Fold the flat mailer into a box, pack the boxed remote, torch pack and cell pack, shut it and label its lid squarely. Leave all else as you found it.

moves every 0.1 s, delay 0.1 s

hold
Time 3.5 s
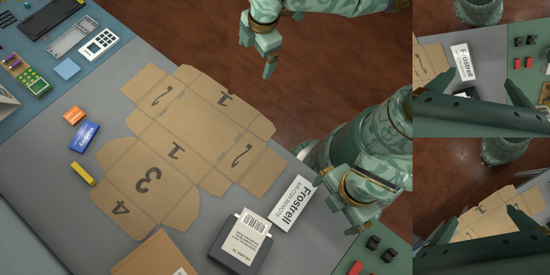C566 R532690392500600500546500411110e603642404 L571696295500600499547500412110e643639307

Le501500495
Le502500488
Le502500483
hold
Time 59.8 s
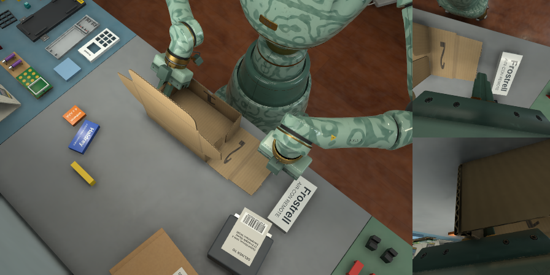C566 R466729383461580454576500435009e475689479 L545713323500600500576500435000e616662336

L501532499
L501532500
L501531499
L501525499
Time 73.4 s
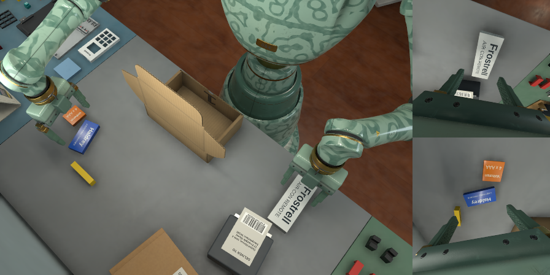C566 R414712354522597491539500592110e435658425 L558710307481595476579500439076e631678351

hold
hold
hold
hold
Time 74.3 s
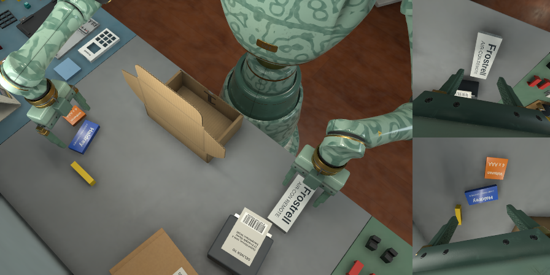C566 R414714354522597490538500592110e435658423 L559712307481595476579500439076e631679352

R500538502 L498540497
R501531502 L499531499
R501520500 L501521500
R500511500 L501511501
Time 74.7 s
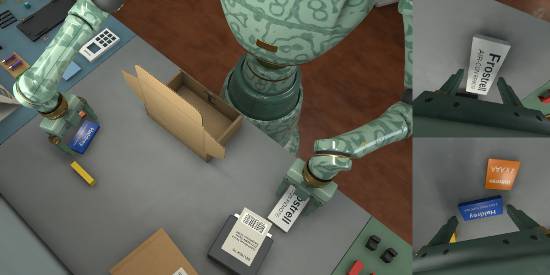C566 R415730355523597491538500592110e439663420 L558728305481595476579500438076e630683357

R500504500500500501483 L500506501500500500482
R500502501
R500501501500500500500 L500501500
hold
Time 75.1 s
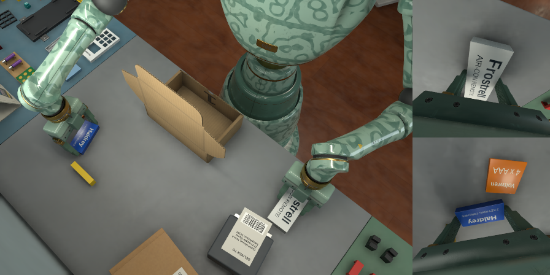C566 R415733355522597491538500592094e440663419 L558731306481595476579500438060e629683358

R500496501 L501496500
R501477502500503500500 L501478501500502500500
R503457503500507500500 L502459502499505500500
R505455507500512500500 L505453506499510500500
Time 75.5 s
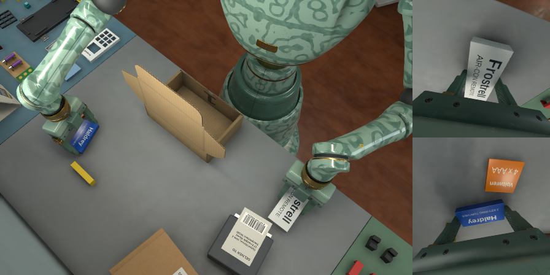C566 R415730355522597490540500592094e439663421 L558728306481595476578500437059e630683357

R508465510500517499500 L508458509500514500500
R509472510500519499500 L509464509501517500500
R509477510500518499500 L509470509500517500500
R506485507500512499500 L506481506500511500500
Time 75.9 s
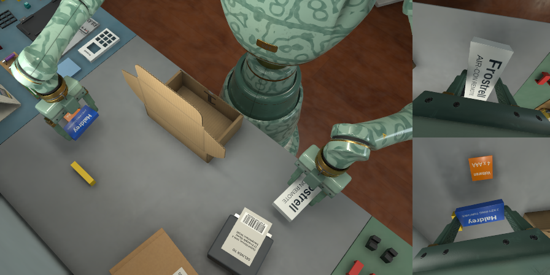C566 R417714358519597486558501581094e433662433 L561711309477595480565500424059e636676352

hold
L500498500500501500500
hold
hold
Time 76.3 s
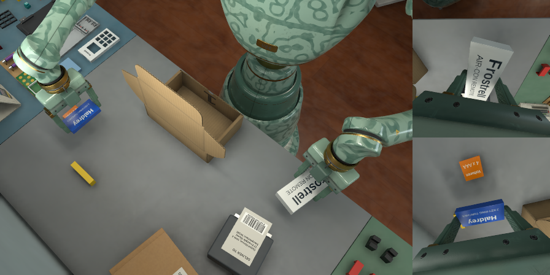C566 R419711360518597484567500574094e432661437 L562707310475595482557500418059e639673350

B499500499
B495500489
B486500472
B477501455
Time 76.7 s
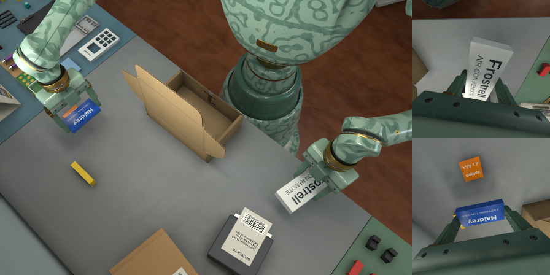C566 R418711361518597484567500574094e432661439 L561707311475595482556500417059e638673350

B471502443
B469502439
B472501445
B478501458
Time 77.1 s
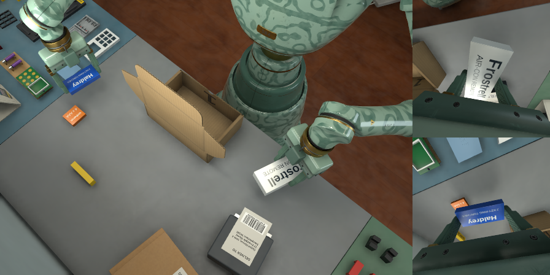C566 R414711393515597481578500563094e440661467 L548706321472595486543500410059e630673348

B488500476
hold
hold
hold
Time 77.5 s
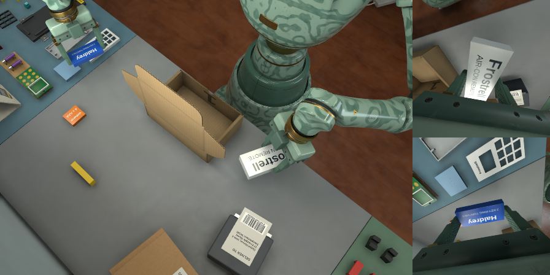C566 R414711410514597480583500556094e445661482 L541706328471595488536500407059e625673348

hold
hold
hold
hold
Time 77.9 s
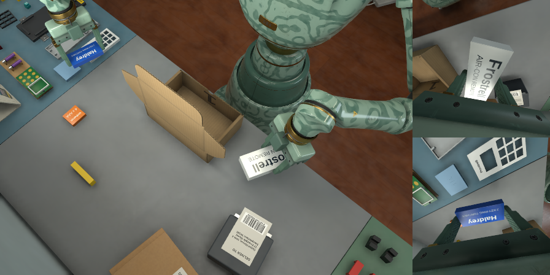C566 R414711410514597480582500557094e445661482 L541706328471595488536500407059e625673348

hold
R502499501500501500500 L499499502500501500500
R509498502500507500500 L493498511500508500500
R516497503500514500500 L487497520500515500500
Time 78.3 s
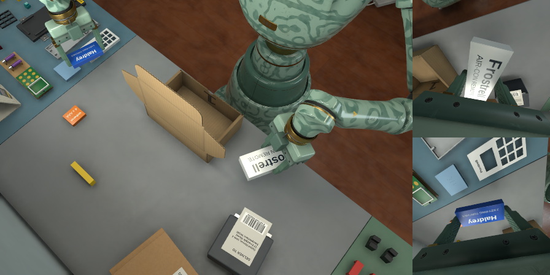C566 R414711410514597480583500556094e445661482 L541707328471595489536500407059e625673348

R520496504500517500500 L483497526500519500500
R522496504500518499500 L482497527500520500500
R522496503500518499500 L483497527500520500500
R521496503500518500500 L482497526500520501500
